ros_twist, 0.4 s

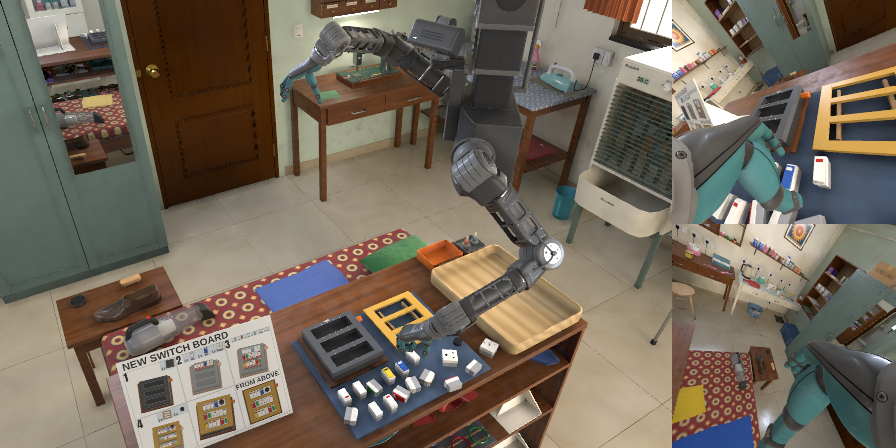R 586 39 688, 0 0 -100, 100 0 0, 96, tips 15 -12 123, 21 106 124, 4 106 125, -13 107 122. L 167 505 97, 0 0 -100, -98 21 0, 39, tips 15 -10 125, 15 -84 125, 6 -44 74, -10 -40 66. Base. Camera 225 1666 1380, 12 -81 -58, -99 -15 0

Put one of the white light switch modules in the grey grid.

right_twist: {linear: {x: 0.000, y: 0.000, z: 0.000}, angular: {x: 0.00, y: 0.00, z: 0.00}}
right_gripper: {position: 0.096}
right_thumb: {thumb_x: 0.000, thumb_y: 0.000, thumb_z: 0.000}
right_index: {index_x: 0.000, index_y: 0.000, index_z: 0.000}
right_middle: {middle_x: 0.000, middle_y: 0.000, middle_z: 0.000}
right_ring: {ring_x: 0.000, ring_y: 0.000, ring_z: 0.000}
left_twist: {linear: {x: 0.097, y: 0.085, z: -0.003}, angular: {x: 0.00, y: 0.03, z: 1.49}}
left_gripper: {position: 0.039}
left_thumb: {thumb_x: 0.000, thumb_y: 0.000, thumb_z: 0.000}
left_index: {index_x: 0.000, index_y: 0.000, index_z: 0.000}
left_middle: {middle_x: 0.000, middle_y: 0.000, middle_z: 0.000}
left_ring: {ring_x: 0.000, ring_y: 0.000, ring_z: 0.000}
cmd_vel: {linear: {x: 0.000, y: 0.000}, angular: {z: 0.000}}
